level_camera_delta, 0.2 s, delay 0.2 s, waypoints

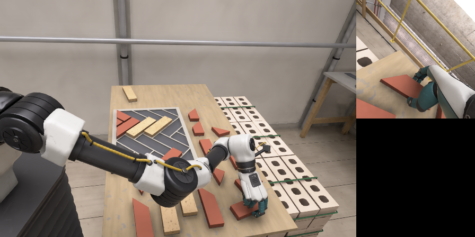R 313 693 503, 0 100 0, 41 0 -91, 43, tips 15 17 124, 24 76 125, 6 76 125, -10 40 58, -21 40 52. Base. Camera 1616, 5 57 82, 100 -8 0

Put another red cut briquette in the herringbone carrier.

R490450520500500500486t503533490i498482496m499483495r499501498l500500500 B500500500
